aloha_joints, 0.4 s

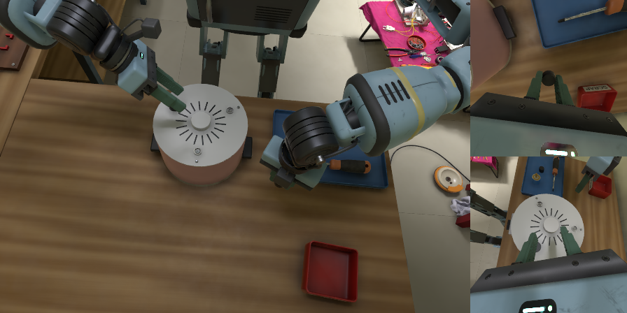R joints 86 66 -67 134 -83 56 -50, 369 -136 203, 7 68 -73, 92 24 32, 46. L joints 117 25 -108 96 93 -74 43, 493 97 111, 0 0 -100, 45 89 0, 25. Torso joints 448. Base. Camera 718 -31 730, -40 4 -92, -7 100 7
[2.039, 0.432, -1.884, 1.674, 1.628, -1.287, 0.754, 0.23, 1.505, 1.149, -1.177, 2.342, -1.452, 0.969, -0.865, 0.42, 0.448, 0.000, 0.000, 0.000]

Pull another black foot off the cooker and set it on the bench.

[1.911, 0.393, -1.960, 1.595, 1.524, -1.165, 0.752, 0.00, 1.628, 1.032, -1.223, 2.344, -1.521, 1.241, -1.208, 0.42, 0.448, 0.000, 0.000, 0.000]
